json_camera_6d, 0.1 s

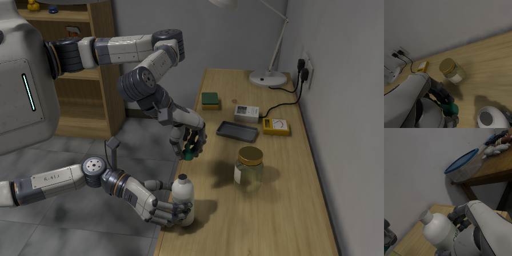R -22 167 783, 92 9 38, 28 52 -81, 46, tips 15 16 124, 21 76 125, 4 77 125, -13 76 121, -28 73 109. L -7 59 786, 1 84 54, -90 25 -36, 20, tips 15 -27 125, 21 -62 126, 4 -62 126, -12 -55 122, -28 -57 109. Camera 642, 0 -84 -55
{"right": {"position": [-0.022, 0.167, 0.783], "rotation": [0.272, -0.850, -0.451, 0.285, 0.519, -0.806], "gripper": 0.046, "thumb": [0.015, 0.016, 0.124], "index": [0.021, 0.076, 0.125], "middle": [0.004, 0.077, 0.125], "ring": [-0.013, 0.076, 0.121], "little": [-0.028, 0.073, 0.109]}, "left": {"position": [-0.007, 0.059, 0.786], "rotation": [0.438, 0.486, -0.756, -0.899, 0.246, -0.363], "gripper": 0.020, "thumb": [0.015, -0.027, 0.125], "index": [0.021, -0.062, 0.126], "middle": [0.004, -0.062, 0.126], "ring": [-0.012, -0.055, 0.122], "little": [-0.028, -0.057, 0.109]}}

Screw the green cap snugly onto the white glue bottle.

{"right": {"position": [-0.022, 0.167, 0.783], "rotation": [0.272, -0.849, -0.452, 0.285, 0.520, -0.805], "gripper": 0.031, "thumb": [0.016, 0.036, 0.120], "index": [0.021, 0.064, 0.123], "middle": [0.004, 0.070, 0.124], "ring": [-0.013, 0.074, 0.121], "little": [-0.028, 0.072, 0.109]}, "left": {"position": [-0.010, 0.056, 0.766], "rotation": [0.576, 0.442, -0.687, -0.817, 0.321, -0.479], "gripper": 0.005, "thumb": [0.017, -0.048, 0.118], "index": [0.020, -0.049, 0.122], "middle": [0.004, -0.055, 0.123], "ring": [-0.012, -0.055, 0.122], "little": [-0.028, -0.057, 0.109]}}
